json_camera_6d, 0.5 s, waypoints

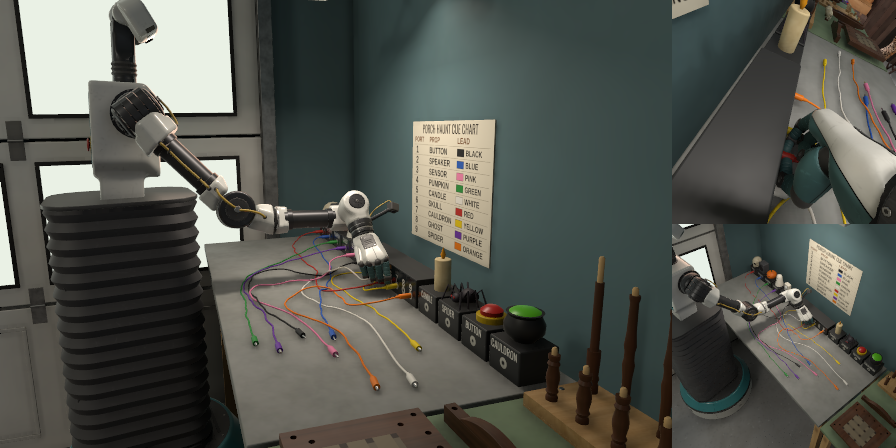R 126 156 1307, 24 93 26, 17 22 -96, 0, tips 14 37 105, 19 56 109, 7 45 62, -10 42 56, -22 42 51. Base. Camera 419, -2 -98 -19
{"arm": {"position": [0.126, 0.156, 1.307], "rotation": [0.955, -0.278, 0.102, 0.168, 0.223, -0.960], "gripper": 0.000, "thumb": [0.014, 0.037, 0.105], "index": [0.019, 0.056, 0.109], "middle": [0.007, 0.045, 0.062], "ring": [-0.010, 0.042, 0.056], "little": [-0.022, 0.042, 0.051]}, "base": [0.000, 0.000, 0.000]}

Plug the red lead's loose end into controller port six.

{"arm": {"position": [0.133, 0.155, 1.311], "rotation": [0.954, -0.282, 0.100, 0.166, 0.223, -0.961], "gripper": 0.001, "thumb": [0.021, 0.059, 0.089], "index": [0.024, 0.033, 0.090], "middle": [0.007, 0.045, 0.063], "ring": [-0.011, 0.043, 0.056], "little": [-0.021, 0.042, 0.051]}, "base": [0.000, 0.000, 0.001]}
